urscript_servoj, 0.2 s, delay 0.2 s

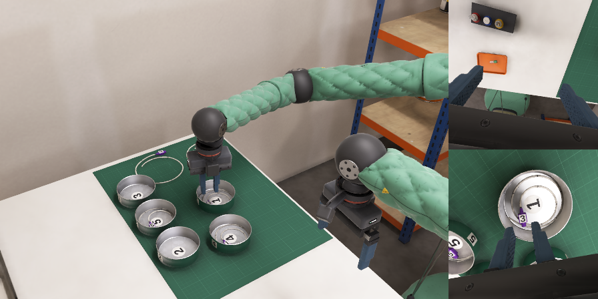R joints 61 53 -51 90 72 -104 -46, 841 -451 69, 0 1 -100, -97 26 0, 24. L joints 96 26 -84 97 96 -98 71, 776 -14 235, 0 0 -100, 0 -100 0, 110. Torso joints 579. Camera 1314 444 953, -40 -70 -60, -87 49 1
servoj([1.0590, 0.9207, -0.8895, 1.5723, 1.2563, -1.8068, -0.8053]) # right
rq_move(198) # right
servoj([1.6694, 0.4518, -1.4664, 1.6845, 1.6683, -1.7039, 1.2434]) # left
rq_move(0) # left
set_torso([0.579])

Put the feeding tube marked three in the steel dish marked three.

servoj([1.0071, 0.9183, -0.8960, 1.5612, 1.2281, -1.7519, -0.7712]) # right
